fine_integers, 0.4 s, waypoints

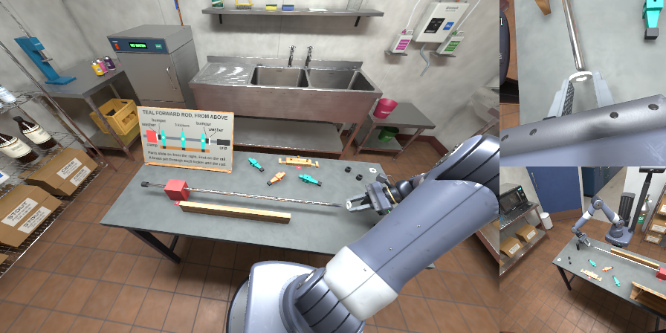R 400 -192 929, -1 70 -72, 100 2 0, 31. Base. Head 8 48. Camera 19 163 1526, 66 9 -74, 14 -99 0
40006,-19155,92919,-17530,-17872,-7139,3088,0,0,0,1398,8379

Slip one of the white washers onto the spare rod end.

39975,-18999,91766,-17522,-17866,-7155,0,-14,-15,-3,1391,8377
